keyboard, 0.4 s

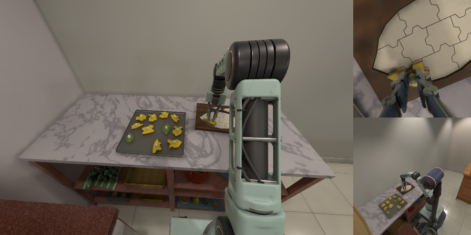R 207 522 577, 2 100 0, 95 -1 -31, 16. Base. Camera 583, 0 67 74, 100 0 0

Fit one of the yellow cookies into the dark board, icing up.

> f7 x1
